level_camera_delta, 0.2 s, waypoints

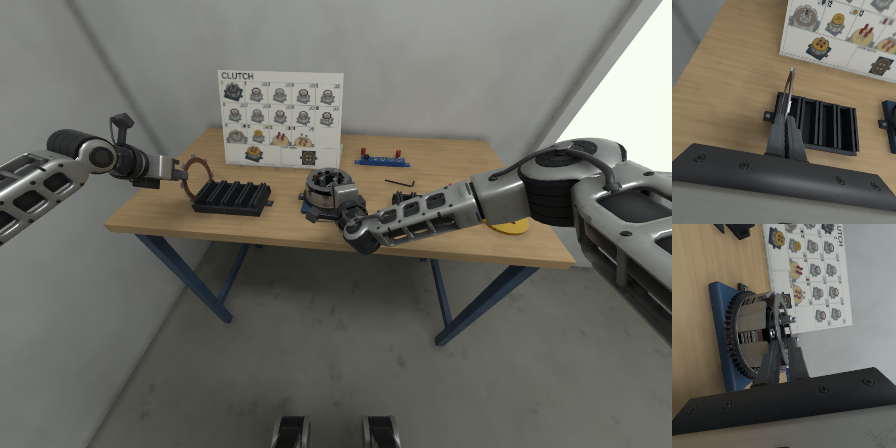R -4 375 476, -27 21 94, -6 -98 20, 12. L -400 337 486, 8 71 70, 99 0 -11, 2. Base. Head 0 47. Camera 1310, 0 73 68, 100 0 0

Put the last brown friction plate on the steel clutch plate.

R503499491500500500501 L499483500500500500498 B500500500
